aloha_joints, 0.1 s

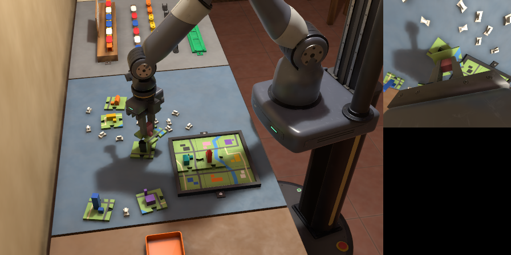R joints 7 47 88 0 45 52, 522 -57 933, 0 0 -100, -86 -51 0, 23. Torso joints 589. Base. Camera 753 916 1768, -27 -71 -64, -93 36 -1
[0.125, 0.820, 1.531, 0.001, 0.785, 0.907, 0.21, 0.589, 0.000, 0.000, 0.000]

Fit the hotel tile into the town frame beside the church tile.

[0.102, 0.748, 1.722, 0.004, 0.676, 1.164, 0.00, 0.589, 0.000, 0.000, 0.000]
